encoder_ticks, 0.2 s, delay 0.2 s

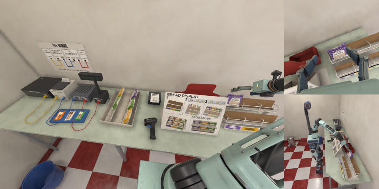R joints 66 43 23 73 18 40 -56, 563 -492 279, 61 -7 -79, -13 -99 -1, 110. Torso joints 436. Base. Camera 1 145 726, 71 8 -70, 12 -99 0
2802,2534,2309,2881,2249,2506,1409,110,436,0,0,2048

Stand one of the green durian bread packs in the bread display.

2565,2372,2143,2954,2140,2539,1799,110,436,0,0,2048
